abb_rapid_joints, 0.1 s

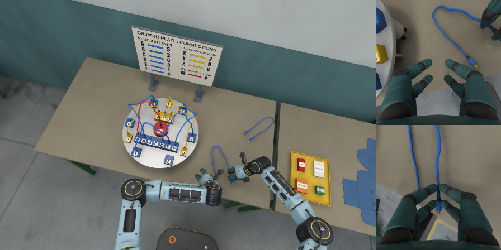R joints 73 31 -93 71 100 -67 109, 526 -109 829, -10 34 -94, 26 -90 -35, 1, tips 18 -9 132, 19 9 131, -19 12 131, -19 -11 131. L joints 65 22 -87 106 36 -92 145, 481 32 881, 48 9 -87, -39 -87 -31, 22, tips 18 19 131, 19 -19 131, -19 -20 131, -19 20 131. Torso joints 705. Base. Camera 250 150 1939, 42 2 -91, 20 -98 7
T_ROB_R: MoveAbsJ [73.5,31.4,-92.7,71.3,99.9,-67.0,108.6], vmax, fine, tool0;
T_ROB_R: g_MoveTo 1.3;
T_ROB_R: Set_thumb [18.4,-8.5,131.6];
T_ROB_R: Set_index [18.6,8.9,131.4];
T_ROB_R: Set_middle [-18.6,11.9,130.9];
T_ROB_R: Set_ring [-18.6,-10.6,130.7];
T_ROB_L: MoveAbsJ [64.9,22.0,-86.6,106.3,36.3,-92.4,144.9], vmax, fine, tool0;
T_ROB_L: g_MoveTo 22.4;
T_ROB_L: Set_thumb [18.2,19.2,130.9];
T_ROB_L: Set_index [18.6,-19.3,131.0];
T_ROB_L: Set_middle [-18.6,-19.6,131.2];
T_ROB_L: Set_ring [-18.6,19.5,131.0];
Set_torso [705.1];
Set_base [0.0,0.0,0.0];

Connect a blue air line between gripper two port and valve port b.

T_ROB_R: MoveAbsJ [69.9,33.2,-87.7,66.0,107.8,-68.5,97.9], vmax, fine, tool0;
T_ROB_R: g_MoveTo 0.0;
T_ROB_R: Set_thumb [18.3,17.1,116.7];
T_ROB_R: Set_index [18.6,-26.1,107.7];
T_ROB_R: Set_middle [-18.6,-20.9,110.2];
T_ROB_R: Set_ring [-18.6,21.5,110.1];
T_ROB_L: MoveAbsJ [63.3,10.5,-78.5,89.4,45.0,-98.9,153.2], vmax, fine, tool0;
T_ROB_L: g_MoveTo 22.3;
T_ROB_L: Set_index [18.6,-19.4,131.0];
T_ROB_L: Set_middle [-18.6,-19.3,131.2];
T_ROB_L: Set_ring [-18.6,19.5,130.9];
Set_base [-0.2,0.0,0.0];
